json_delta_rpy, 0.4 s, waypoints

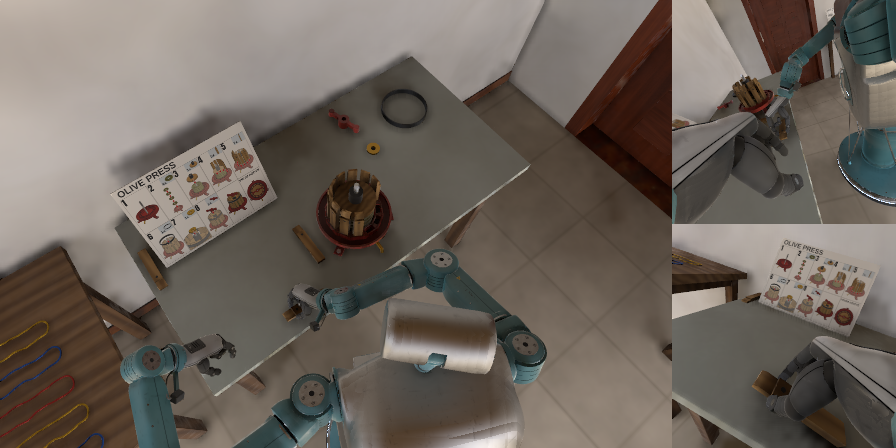R 402 253 787, -18 39 -90, 90 43 1, 13, tips 15 27 124, 15 66 126, 7 44 67. L 261 442 945, -26 -22 -94, -64 77 0, 20, tips 15 -23 124, 15 -72 126, 6 -43 74. Base. Camera 33 221 2107, 42 -10 -90, -20 -98 1

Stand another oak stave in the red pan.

{"right": {"position": {"x": 27.3, "y": -57.1, "z": 68.0}, "rotation": {"roll": -12.3, "pitch": -5.5, "yaw": 0.8}, "grip": 0.00, "thumb": {"thumb_x": 0.3, "thumb_y": 4.8, "thumb_z": -0.9}, "index": {"index_x": 0.5, "index_y": -4.7, "index_z": -1.0}, "middle": {"middle_x": -0.1, "middle_y": 0.0, "middle_z": -0.4}}, "left": {"thumb": {"thumb_x": -0.1, "thumb_y": -0.1, "thumb_z": 0.0}, "index": {"index_x": -0.1, "index_y": -0.3, "index_z": 0.0}, "middle": {"middle_x": -0.1, "middle_y": -0.3, "middle_z": -0.1}}, "base": {"forward": 0.0, "left": -0.1, "turn_left": 0.0}}
